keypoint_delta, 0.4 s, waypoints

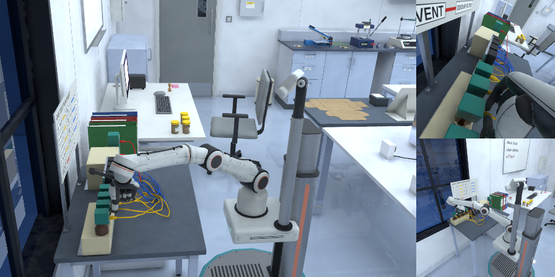R -350 962 1444, -20 97 -10, 0 11 99, 0, tips 17 53 153, 25 83 157, 9 64 88, -14 61 79, -31 59 72. Base. Camera 1109, 2 40 92, 100 -4 0

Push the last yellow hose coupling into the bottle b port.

R542461507501497480500502520t505485502i498513499m500498514r500496509l501497509 B500500500
